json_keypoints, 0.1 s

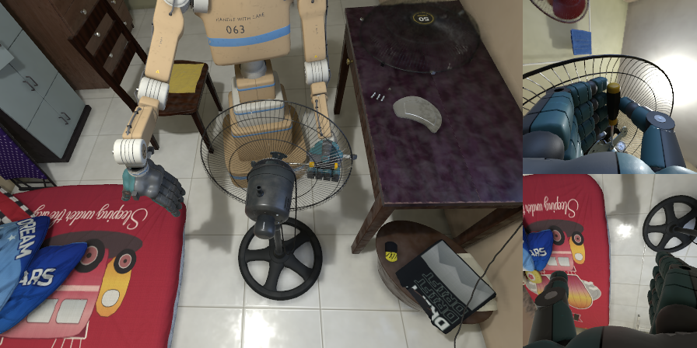R 662 -428 787, 4 -17 -98, 20 97 -16, 156, tips 0 -96 181, 43 93 184, 14 93 184, -14 93 184, -43 93 184. L 662 181 829, 73 -27 63, -60 19 78, 17, tips 0 29 181, 43 -14 182, 14 -14 182, -14 -14 182, -43 -14 182. Camera 1178 -23 1695, -52 -1 -86, 12 99 -9
{"right": {"points": [656.7, -407.8, 904.9, 644.2, -513.3, 800.6, 679.2, -342.6, 772.9], "thumb": [0.0, -95.9, 180.6], "index": [42.7, 92.9, 183.7], "middle": [14.2, 92.9, 183.7], "ring": [-14.2, 92.9, 183.7], "little": [-42.7, 92.9, 183.7]}, "left": {"points": [574.2, 213.4, 753.7, 650.6, 184.6, 843.6, 672.7, 177.7, 815.1], "thumb": [0.0, 28.6, 181.0], "index": [42.7, -13.9, 181.8], "middle": [14.2, -14.0, 181.9], "ring": [-14.2, -14.0, 181.9], "little": [-42.7, -13.9, 181.8]}}

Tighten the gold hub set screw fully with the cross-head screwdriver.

{"right": {"points": [656.9, -407.4, 905.0, 644.4, -513.1, 800.7, 679.4, -342.4, 772.9]}, "left": {"points": [570.4, 214.4, 760.6, 654.3, 181.9, 840.7, 666.5, 178.0, 823.4], "thumb": [0.0, -1.0, 167.7], "index": [42.7, -5.2, 179.0], "middle": [14.2, -6.4, 179.9], "ring": [-14.2, -8.0, 179.9], "little": [-42.7, -4.1, 177.9]}}
